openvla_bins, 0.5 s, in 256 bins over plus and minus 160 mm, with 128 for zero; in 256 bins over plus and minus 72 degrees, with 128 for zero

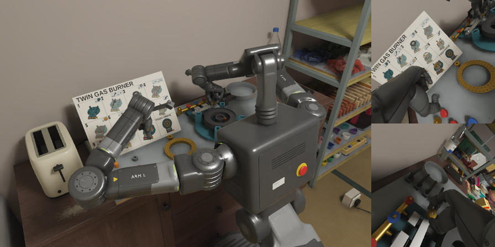R 142 -112 1451, 5 81 59, 77 -40 49, 15, tips 9 32 123, 26 60 124, 6 65 125, -10 41 58, -21 41 53. L -151 42 1117, 5 81 59, 29 55 -78, 16, tips 17 -25 107, 18 -69 107, 7 -43 74, -10 -40 66, -22 -39 59. Base. Camera 847, -5 -81 -59

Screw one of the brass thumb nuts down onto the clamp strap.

128 127 128 131 162 152 0 131 129 127 128 128 128 128 128 128 128 129 127 128 128 127 128 128 128 128 128 128 43 128 128 128 128 128 128 128 128 128 128 128 128 128 128 128 128 128 128
